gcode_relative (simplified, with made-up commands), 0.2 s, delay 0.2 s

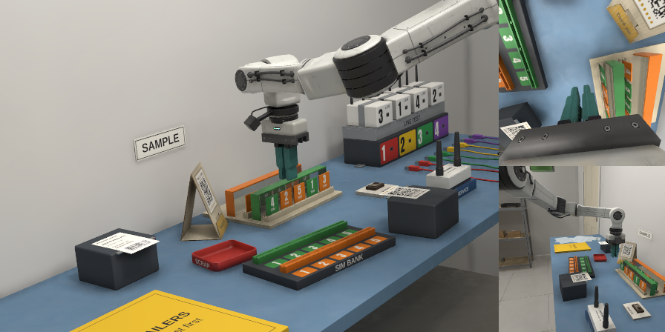R 768 247 124, -1 0 -100, 99 14 -1, 9. Base. Camera -553 1436 607, 75 -61 -25, -65 -76 -8

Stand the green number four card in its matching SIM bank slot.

G91 G1 X12.6 Y2.2 Z-9.5 A-0.1 B-0.1 C0.2 S9.7
